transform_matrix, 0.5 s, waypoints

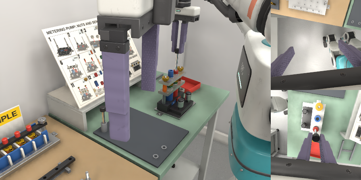R 355 -308 252, 0 0 -100, 94 -33 0, 20. L 330 320 366, 0 0 -100, 0 -100 0, 128. Base. Camera 240 609 549, 27 -84 -47, -95 -31 0
right matrix: 0.328 0.945 0.001 0.355 0.945 -0.328 0.003 -0.308 0.004 0.000 -1.000 0.252; gripper: 0.020
left matrix: 1.000 -0.001 0.000 0.330 -0.001 -1.000 -0.002 0.320 0.000 0.002 -1.000 0.366; gripper: 0.128
base: 0.000 0.000 0.000

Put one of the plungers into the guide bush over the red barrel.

right matrix: 0.328 0.945 0.000 0.354 0.945 -0.328 0.004 -0.308 0.003 -0.001 -1.000 0.203; gripper: 0.000
